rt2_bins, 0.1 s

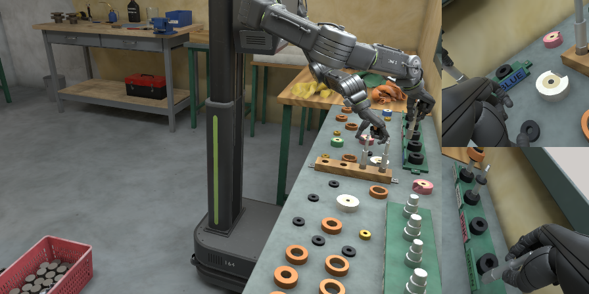R 586 -84 132, -1 0 -100, 77 64 -1, 8, tips 13 29 104, 21 51 105, 5 49 105, -8 35 47, -19 35 43. L 469 -133 41, -2 -21 -98, -100 9 0, 26, tips 13 -12 91, 13 -66 92, 5 -37 62, -9 -34 55, -18 -33 50. Base. Camera 442 -1351 563, -35 83 -43, 92 39 0

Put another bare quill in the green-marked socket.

0 132 132 127 128 128 128 255 128 128 128 128 128 128 128 128 128 128 128 128 128 128 128 128 128 128 128 128 128 171 128 128 128 128 128 128 128 128 128 128 128 128 128 128 128 128 128 128
